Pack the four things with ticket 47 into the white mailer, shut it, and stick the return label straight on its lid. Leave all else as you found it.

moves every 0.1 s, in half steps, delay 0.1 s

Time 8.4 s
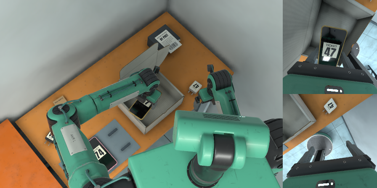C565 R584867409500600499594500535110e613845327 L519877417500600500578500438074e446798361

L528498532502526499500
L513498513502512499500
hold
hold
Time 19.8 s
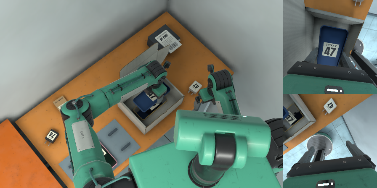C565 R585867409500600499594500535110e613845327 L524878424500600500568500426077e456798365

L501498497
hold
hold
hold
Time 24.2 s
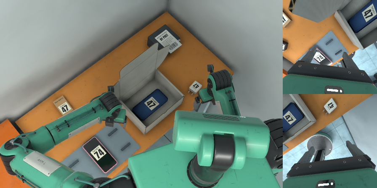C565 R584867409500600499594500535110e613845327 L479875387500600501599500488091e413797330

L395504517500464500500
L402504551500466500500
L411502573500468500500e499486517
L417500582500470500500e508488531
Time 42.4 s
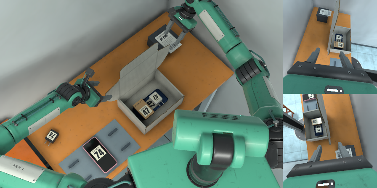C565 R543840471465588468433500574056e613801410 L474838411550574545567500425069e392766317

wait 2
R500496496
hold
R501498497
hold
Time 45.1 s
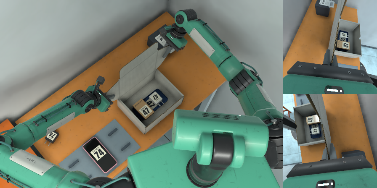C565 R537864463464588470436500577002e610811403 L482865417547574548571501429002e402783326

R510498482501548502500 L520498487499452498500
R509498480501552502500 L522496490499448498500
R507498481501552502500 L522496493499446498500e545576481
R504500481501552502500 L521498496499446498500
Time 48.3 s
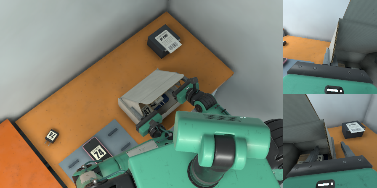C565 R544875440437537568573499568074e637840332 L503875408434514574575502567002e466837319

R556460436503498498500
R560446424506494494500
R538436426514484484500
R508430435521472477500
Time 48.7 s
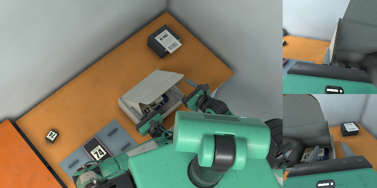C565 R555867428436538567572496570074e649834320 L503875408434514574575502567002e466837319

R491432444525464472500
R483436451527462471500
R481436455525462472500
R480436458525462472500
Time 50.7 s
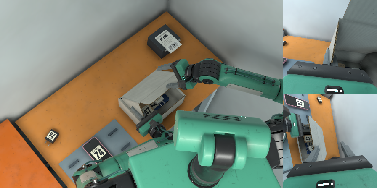C565 R533832419432570521450434557073e661803385 L503875408434514574575502567002e466837319

R497560499461500465500
R492560503461500465500
R492558503461500465500
R494552502464500466500
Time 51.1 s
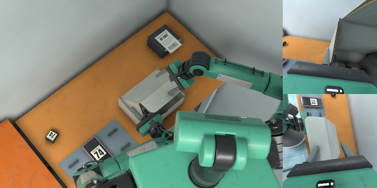C565 R534845418451587498438466571074e650804393 L503875408434513574575502566002e466837320

R496544500469502470500
R496536498476502477500
R498520497487500487500
R500508496
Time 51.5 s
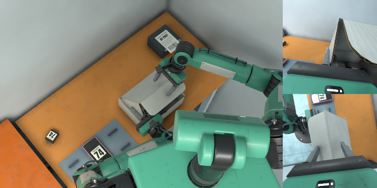C565 R533854419471593476434499575073e637805400 L503876408434513574575502566002e466837319

hold
hold
L499498498499500498540
L499498498499500498540
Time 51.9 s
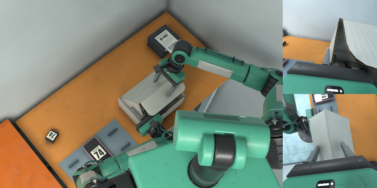C565 R534855419473593474433502575074e635805401 L503876408434513574575502566002e466837319

L499500498499500498540
L498500497499500498540
L498500497499500498524
hold
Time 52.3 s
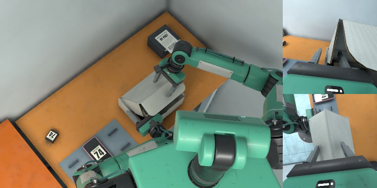C565 R534855418473593474433502575074e635805401 L503876408434514574575502566066e466837319

L503498493
L520494475
L542488454
R497500499 L562484430502502499500
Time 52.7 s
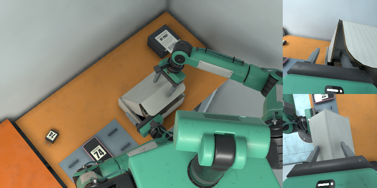C565 R534855418473593474433502575074e635805400 L505875407434514574575502566070e467838318

L569482418500504500500e541526434
L544478420495508496500e516524414
L506472427487516491500e463510427
L464470440481526489500e400490440
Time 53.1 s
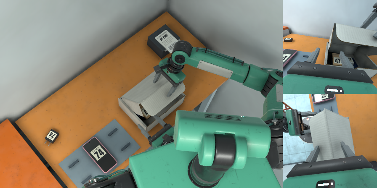C565 R534855418473593474433502575074e635805401 L517872390437517576577502564070e472843305

L435470454474534486500e365472449
L422476481470536486500e356454468
L424484511466538488500e367442492
L431492541466538491500e383436518
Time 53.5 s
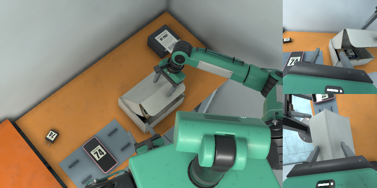C565 R534855418474593474434502575074e635805401 L506866381459538583590504543070e446837294

L438498563465536494500e398432537
L438504578465536497500e411426554
L437508583464538499500e419420563
L438508585463538498500e429414571
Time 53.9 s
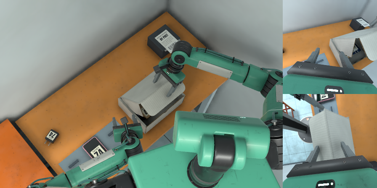C565 R534855418474593474433502575074e635805401 L492865394484561577599507515070e423822301

L440506584463538498500
L448508583464536499500
L460510582462536500500
L481514581463538505500
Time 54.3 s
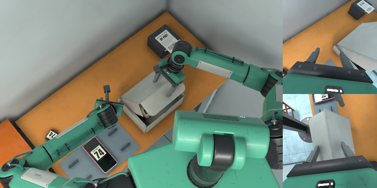C565 R534855418474593474433502575074e635805401 L479867414504580560599507484070e411804318

L503516579465538508500
L528522577465536513500
L547524574466538514500
L565528572469538518500
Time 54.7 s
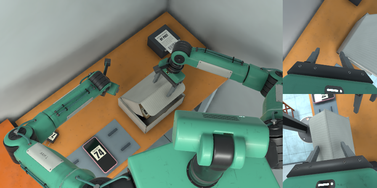C565 R534855418474593474433502575074e636805400 L478871432512594533590504456070e418794342

L570530569470536519500
L564528559474532519500
L553528549479528516500
L539538535484520512500
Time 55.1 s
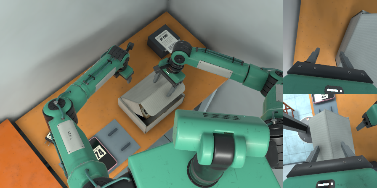C565 R534855418473593474434502575074e635805400 L493877448505600508574502433070e448792365

L524552515493512507500
L514554496498504504500
L510538482
L510516482
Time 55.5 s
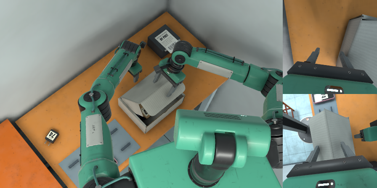C565 R534855418473593474434502575074e636805400 L500887452500600500567499426070e473795371

L503506486500500500500
hold
hold
hold
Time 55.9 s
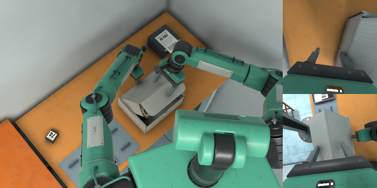C565 R534855418473593474434502575074e636805400 L501890450500600500567500426070e473796370

hold
hold
L497496495
L494496494
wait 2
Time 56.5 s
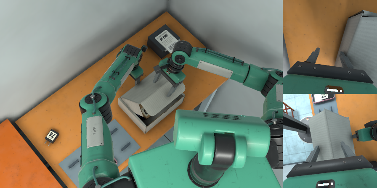C565 R534855418473593474434502575074e636805400 L501890450500600500567500426070e472796370

hold
R499520498502500503500
R499542498
R497554502504500502500
R491556508508498505500 L498498497
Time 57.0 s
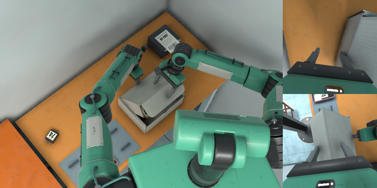C565 R534859418473593474433501575074e636807399 L501890450500600500567500426070e472796370

R494554506515500512500
R501552497521500518500
R508548490527500523500
R510542486527500523500
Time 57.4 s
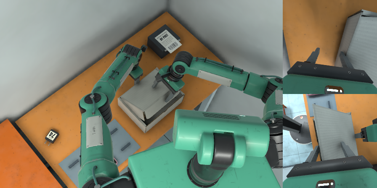C565 R533871419466592481433490574075e638811394 L500890450500600500567500426069e472796370

R512530485516500514500
R510516486501502502500
R510508486486502485500
R511504484471500473500
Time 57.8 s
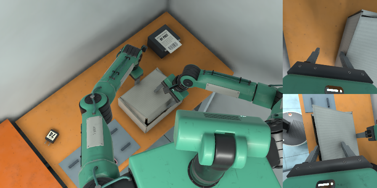C565 R536877416456590492435475572076e645813388 L501890450500600500567500426070e472796370

R511506484470500472500
R511512484475500476500
R507520486483500485500
R505524490490500492500
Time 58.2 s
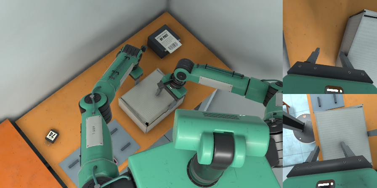C565 R538879414473593474433501574074e638812393 L500890450500600499567500426070e472796370

R503526493
R501524494
R502516496
hold
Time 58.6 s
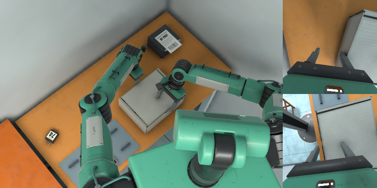C565 R539884413476592470433506574074e636814392 L501890450500600500567500426070e472796370

hold
hold
R503484501501500497500 L496472500500500500460
R505458508504502500500 L491444501500504500460e458472508
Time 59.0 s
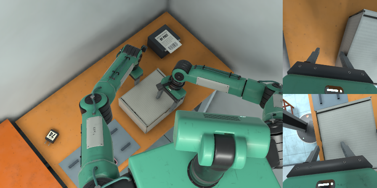C565 R539884413475592471433505574074e636814392 L501890450500600500567500426070e472796370

R511436536517506508500 L488424489502512499460e431464506
R519430559528506518500 L491416470500524500460
R525432577536508522500 L495418451500536500473
R528440582539510525500 L500432433500546500500
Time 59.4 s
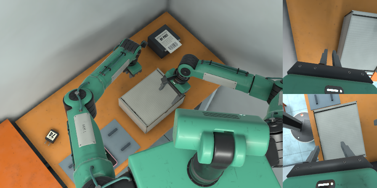C565 R542873421469593483435492576074e644809393 L499875449500600500559500419006e457789370

R528450584541510524500 L504454421499550498500
R528462584541508524500 L507476415499550498500e439486475
R528480584541508524500 L509494406499550498500e449492476
R528496582543510522500 L511504405500548500500e458500475
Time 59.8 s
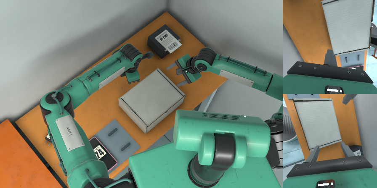C565 R548862440452587513445459573074e656803389 L500865433500600501527501404000e440784365

R528516577545510521500 L513510416500542500500e470504479
R528532574543510520500 L510512434499532498500
R528548574543510520500 L504508462497518499500
R527558573543510520500 L500502486
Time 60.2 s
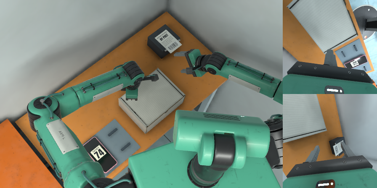C565 R555865457441569542459429558074e661806382 L502867416500600501497501400000e432784360

R528564570543510520500
R528562565542510518500
R523552552535508513500
R515538535525506510500
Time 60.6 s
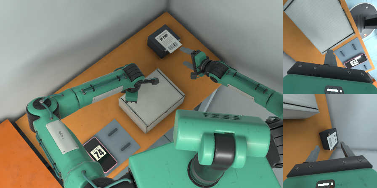C565 R561878474437542565474410534074e654817375 L502867414500600500494500400000e432785360

R507520519516504506500
R500506504
R499500498
hold
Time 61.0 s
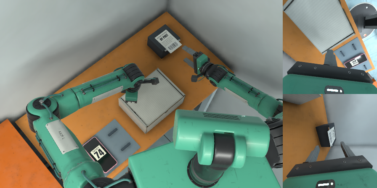C565 R563884479436530571480405522074e647822375 L502867414500600500494500400000e432785360

hold
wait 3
R496498498 L501500497
hold
R498496497
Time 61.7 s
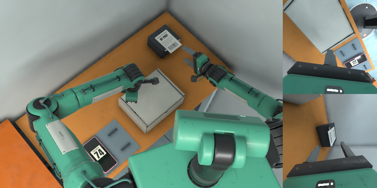C565 R563884479437531571480405523074e647822375 L502867414500600500494500400000e432785360

hold
hold
R486502511500500500460
R473508524500500500460
R464510533500500500460
